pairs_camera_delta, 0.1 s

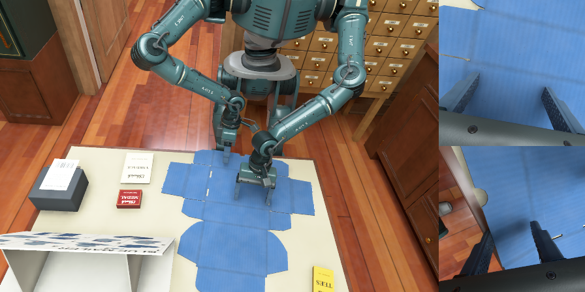R 26 34 1036, -10 86 50, -9 50 -86, 52. L 105 170 931, -12 85 51, -99 -16 4, 90. Base. Camera 809, 8 -67 -74

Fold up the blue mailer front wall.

R: position x=-1 y=-1 z=-13 rotation rx=-5.2 ry=-0.9 rz=+0.2 grip=-1 | L: position x=+1 y=+9 z=+20 rotation rx=+1.3 ry=+1.6 rz=+0.0 grip=+1 | base forward=+0 left=+0 turn_left=+0.0
